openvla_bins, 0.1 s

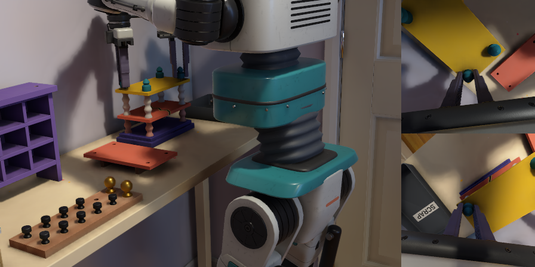R -66 -195 1742, 4 96 29, -96 11 -25, 25. L -232 -156 1635, 4 95 30, 36 26 -89, 26. Base. Camera 510, -4 -96 -29

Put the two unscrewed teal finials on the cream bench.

128 128 128 126 88 116 0 128 128 128 127 87 116 1 128 128 128
